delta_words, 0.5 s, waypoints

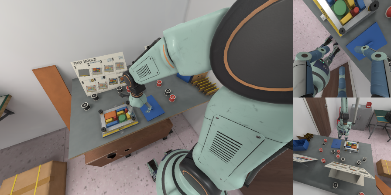R -44 506 302, 1 100 -1, 68 0 73, 73, tips 0 -45 147, 39 22 147, -39 22 146. Base. Head -25 52. Camera 1521, 0 79 62, 100 0 0

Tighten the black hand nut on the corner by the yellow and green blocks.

done
